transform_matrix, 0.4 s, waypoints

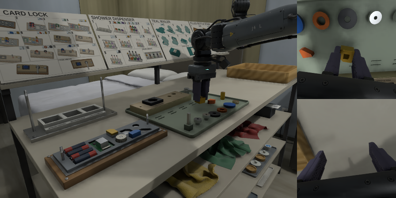R 428 -346 222, 0 0 -100, 0 100 0, 94. L 336 159 59, 1 0 -100, 25 97 1, 27. Base. Camera -42 778 271, 70 -65 -29, -69 -73 -3
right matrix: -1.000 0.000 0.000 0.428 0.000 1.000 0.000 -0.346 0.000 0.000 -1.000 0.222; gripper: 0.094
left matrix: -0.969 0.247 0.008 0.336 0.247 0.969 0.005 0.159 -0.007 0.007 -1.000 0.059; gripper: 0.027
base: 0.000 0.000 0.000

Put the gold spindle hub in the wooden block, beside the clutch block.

left matrix: -0.979 0.206 0.003 0.342 0.206 0.979 0.003 0.226 -0.003 0.003 -1.000 0.099; gripper: 0.018
